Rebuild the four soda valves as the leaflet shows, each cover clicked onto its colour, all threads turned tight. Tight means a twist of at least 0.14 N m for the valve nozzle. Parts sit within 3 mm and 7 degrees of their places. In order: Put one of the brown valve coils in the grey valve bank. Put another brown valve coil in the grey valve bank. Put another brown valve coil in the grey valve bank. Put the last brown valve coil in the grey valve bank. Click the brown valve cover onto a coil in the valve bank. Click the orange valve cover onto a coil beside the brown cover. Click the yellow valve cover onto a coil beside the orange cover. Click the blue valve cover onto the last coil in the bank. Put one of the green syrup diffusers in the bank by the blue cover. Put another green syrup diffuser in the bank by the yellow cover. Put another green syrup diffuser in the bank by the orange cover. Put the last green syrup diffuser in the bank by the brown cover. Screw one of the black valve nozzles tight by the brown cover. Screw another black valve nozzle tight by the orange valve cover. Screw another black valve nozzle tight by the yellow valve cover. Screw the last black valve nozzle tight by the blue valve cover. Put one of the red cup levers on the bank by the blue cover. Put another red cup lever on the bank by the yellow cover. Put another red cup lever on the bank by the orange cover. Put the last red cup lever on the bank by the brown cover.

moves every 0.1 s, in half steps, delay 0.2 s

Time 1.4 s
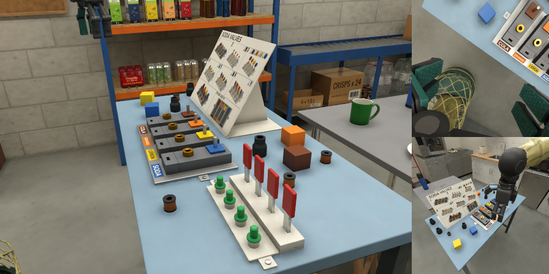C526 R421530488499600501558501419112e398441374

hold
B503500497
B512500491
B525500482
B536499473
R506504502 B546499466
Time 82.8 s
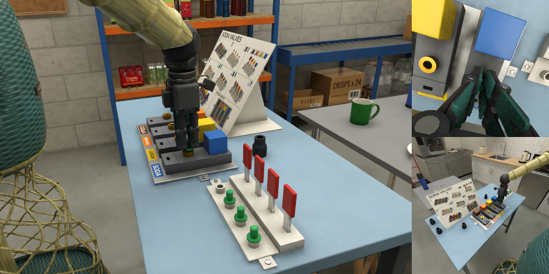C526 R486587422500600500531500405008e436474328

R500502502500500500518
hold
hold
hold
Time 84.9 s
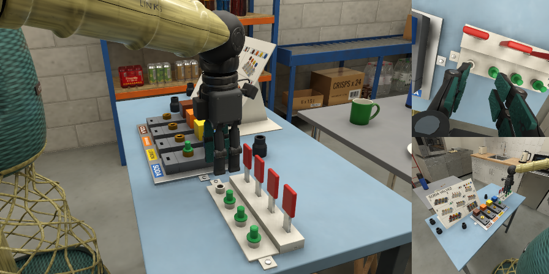C526 R507582382500600501531501405042e420492305

hold
R498498502
hold
R500502502
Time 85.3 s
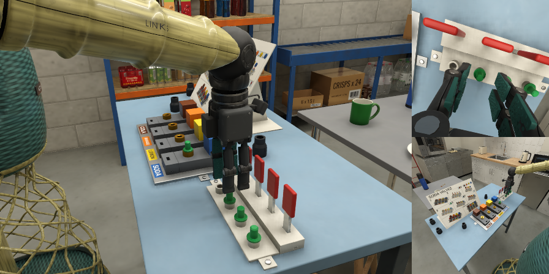C526 R509585379500600500531500405042e420494305

R500516502
R498532502
R498540502
R498536500
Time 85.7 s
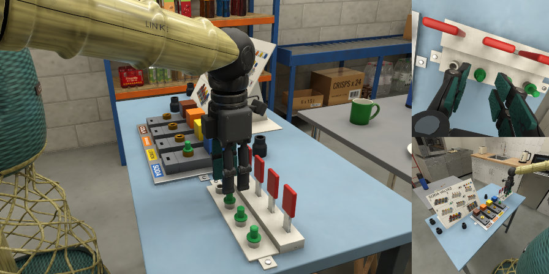C526 R509587379500600500531500405042e420494305

R498520500e504510500
Re502506500
hold
R500498502500500500460
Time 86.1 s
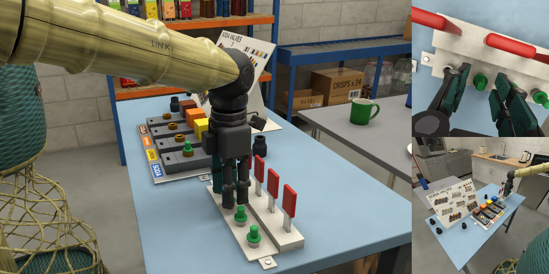C526 R509594379500600500531500405042e422495306

R500500502500500500460
R500498502500500500462
R498498500
hold
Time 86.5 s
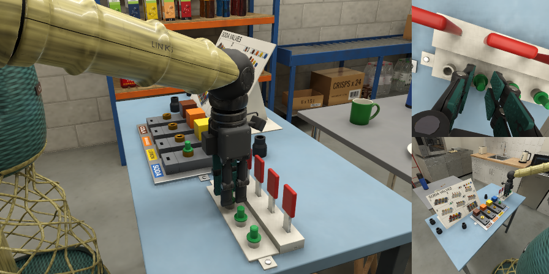C526 R509594379500600500531500405008e422495306

hold
hold
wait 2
R498474504
R495448510e490488499
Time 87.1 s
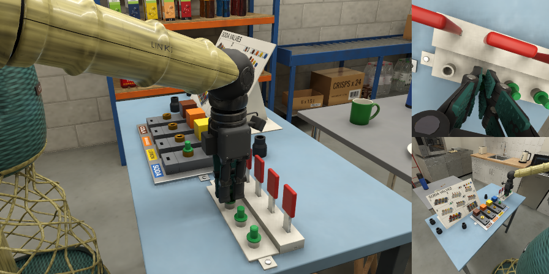C526 R508594379500600500531500405007e422495306

R481438540e497476508
R470442571e510460523
R463450591e519450533
R458460598e523448538
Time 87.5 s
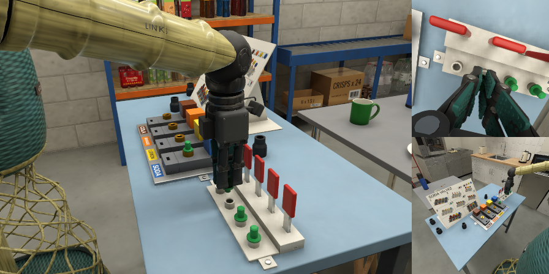C526 R506584384500600500531500405007e421489308

R456468600e528448544
R456474600e530450550
R456480602e532450554
R456484602e535452559
